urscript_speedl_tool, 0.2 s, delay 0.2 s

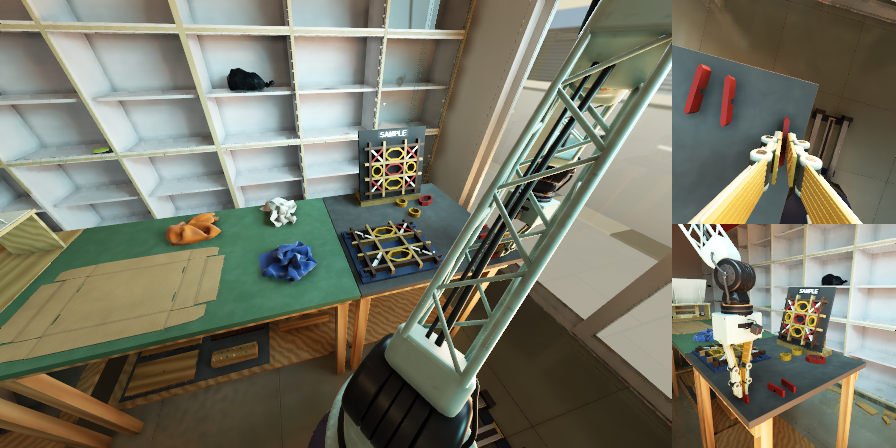R 647 613 637, 0 100 -1, 37 -1 -93, 8. Base. Camera 651, 0 61 79, 100 0 0

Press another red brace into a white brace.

speedl(in_tool([-0.050, -0.020, -0.136, 0.01, -0.02, -0.11]), a=5)
rq_move(255)
set_base([0.000, 0.000, 0.00])
